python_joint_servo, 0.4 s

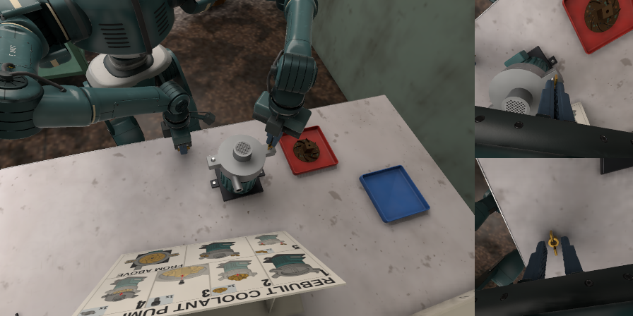R joints 105 17 -120 115 -88 62 26, 348 -41 23, 1 -1 -100, 93 -37 1, 24. L joints 105 20 -99 69 -76 91 -18, 553 104 181, 0 0 -100, 92 39 0, 3. Torso joints 382. Base. Camera 756 -215 705, -35 36 -86, 62 78 7
right.servo_j([1.833, 0.293, -2.098, 2.015, -1.531, 1.076, 0.456])
right.gripper.move(0.024)
left.servo_j([1.825, 0.343, -1.734, 1.206, -1.323, 1.590, -0.322])
left.gripper.move(0.003)
torso.move(0.382)
base.move(0.000, 0.000, 0.000)

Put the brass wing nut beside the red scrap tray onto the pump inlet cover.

right.servo_j([1.830, 0.294, -2.100, 2.015, -1.538, 1.072, 0.458])
left.servo_j([1.812, 0.346, -1.739, 1.216, -1.331, 1.575, -0.315])
left.gripper.move(0.000)
